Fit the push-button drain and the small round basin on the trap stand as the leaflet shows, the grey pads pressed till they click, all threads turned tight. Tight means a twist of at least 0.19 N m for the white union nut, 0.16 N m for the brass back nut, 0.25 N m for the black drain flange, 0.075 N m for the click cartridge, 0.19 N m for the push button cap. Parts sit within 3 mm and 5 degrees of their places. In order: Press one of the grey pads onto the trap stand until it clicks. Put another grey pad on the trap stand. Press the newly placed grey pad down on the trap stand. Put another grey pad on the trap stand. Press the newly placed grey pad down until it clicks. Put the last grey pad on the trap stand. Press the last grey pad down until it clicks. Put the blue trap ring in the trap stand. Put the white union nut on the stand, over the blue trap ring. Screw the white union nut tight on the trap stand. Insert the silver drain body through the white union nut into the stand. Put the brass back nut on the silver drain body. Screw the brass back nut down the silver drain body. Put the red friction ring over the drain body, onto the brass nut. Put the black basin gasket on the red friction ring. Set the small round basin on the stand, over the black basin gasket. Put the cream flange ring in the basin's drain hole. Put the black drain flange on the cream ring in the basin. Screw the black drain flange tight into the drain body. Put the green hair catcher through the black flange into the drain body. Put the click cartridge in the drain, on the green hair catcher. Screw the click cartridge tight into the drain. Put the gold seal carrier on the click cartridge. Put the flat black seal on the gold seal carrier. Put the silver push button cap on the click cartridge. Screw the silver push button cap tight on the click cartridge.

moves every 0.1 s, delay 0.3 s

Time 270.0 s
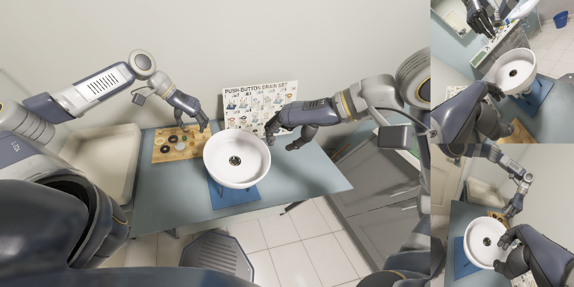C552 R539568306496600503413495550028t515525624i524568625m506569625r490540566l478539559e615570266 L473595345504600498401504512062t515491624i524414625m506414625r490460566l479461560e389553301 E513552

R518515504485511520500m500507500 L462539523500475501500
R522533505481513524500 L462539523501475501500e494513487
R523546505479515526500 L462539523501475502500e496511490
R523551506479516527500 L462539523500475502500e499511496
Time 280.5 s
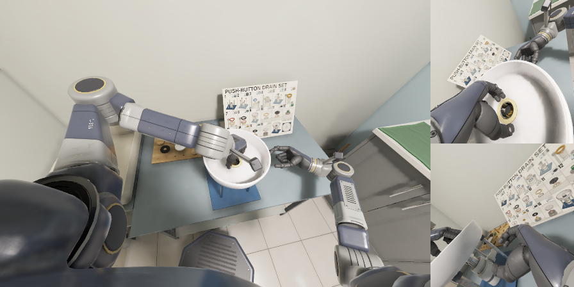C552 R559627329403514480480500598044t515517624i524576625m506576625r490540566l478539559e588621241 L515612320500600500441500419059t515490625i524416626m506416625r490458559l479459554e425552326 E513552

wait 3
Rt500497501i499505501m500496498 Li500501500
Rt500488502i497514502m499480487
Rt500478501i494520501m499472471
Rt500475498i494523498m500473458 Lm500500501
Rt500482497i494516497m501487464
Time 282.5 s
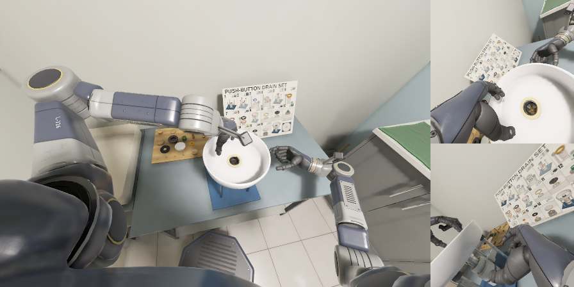C552 R559628329403514480480500598044t515507624i515587625m506544574r490540566l478539559e588621241 L504597329500600500448500414068t515495625i524412626m506412625r490458562l478460555e414545320 E513552

Rt500502500i500497500m500499500r500500501l501500500 L464511528500492500500l500500502e477515481
R499501499t500501500i500496500m500500501r500500501 L464522527500492500500r500501501e479517481
Rt499495501i499505501m500500501l500500501 L464531527500492500500r500501501e482520482
L464537527501492500500
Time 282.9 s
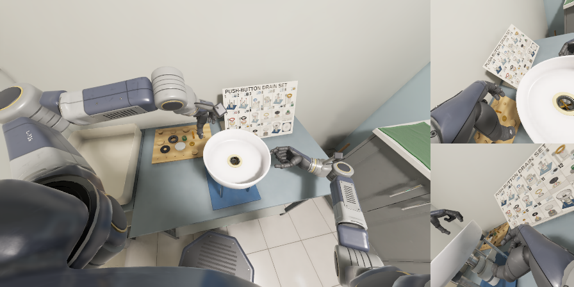C552 R559628329403514480480500598022t516521624i516573625m506544573r490540565l479539559e588621241 L487592343500600500460500409068t515495625i524412626m506412625r490458564l478460557e399549311 E513552

L464539527501493501500r500501501l501501501
R500500499 L464538527500493501500
L465538527500492500500e492520487
L465538527501492500500e495519489
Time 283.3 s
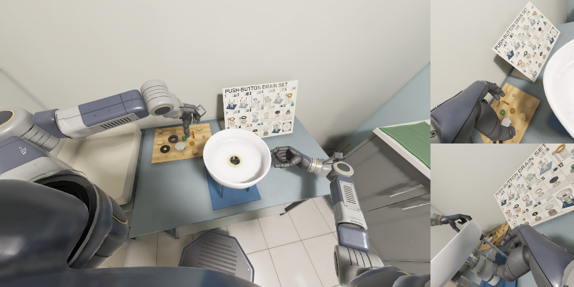C552 R559628329403514480480500598027t515518625i515576626m506544574r490540566l479539559e588621241 L472606355500600500471500404068t515495625i524412626m506412625r490459565l478460559e390557302 E513552

R500500499 L465538527501492500500e498519492
L465539527501492500500e500520494
R500500499 L464539527501492500500e502520496
L466538526500492500500e505519500
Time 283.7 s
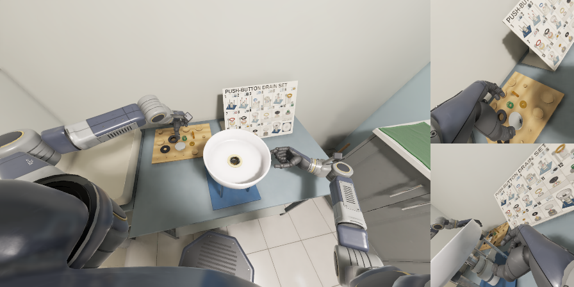C552 R559628329403514480480500598027t515518625i515576626m506544574r490540566l479539559e588621241 L456624368500600500482500402068t515495625i524412626m506412625r490460566l479461559e387567296 E513552

L471537522501494500500e507518502
L478534517501495500500e507515503
L488519509e505509503
L497505502e503504502
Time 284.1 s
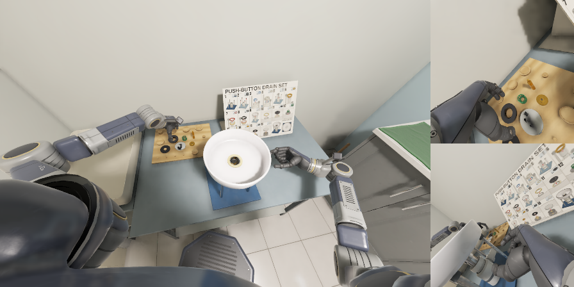C552 R559628329403514480480500598027t515518625i515576626m506544574r490540566l479539559e588621241 L441641380500600499493499400068t515495625i524412626m506412625r490460566l479461559e388576294 E513552

Le502502502
hold
hold
hold
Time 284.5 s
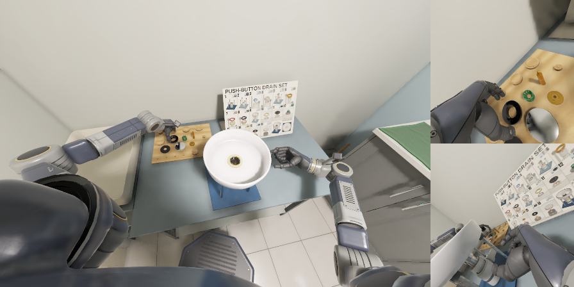C552 R559628329403514480480500598027t515518625i515576626m506544574r490540566l479539559e588621241 L436649383500600500497500400068t515495625i524412626m506412625r490460566l479461559e389580295 E513552

L501498499
L502498499
hold
hold
hold
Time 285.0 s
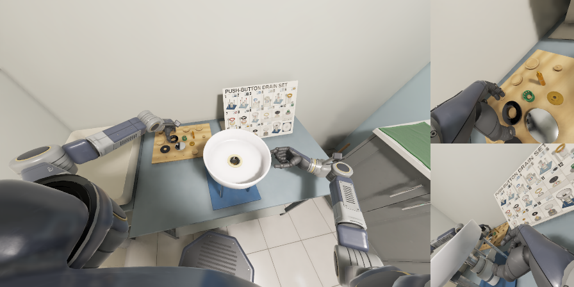C552 R559628329403514480480500598027t515518625i515576626m506544574r490540566l479539559e588621241 L436648384500600500497500400068t515495625i524412626m506412625r490460566l479461559e389580295 E513552

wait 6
L500500499
hold
hold
hold
L500508498
L500517498
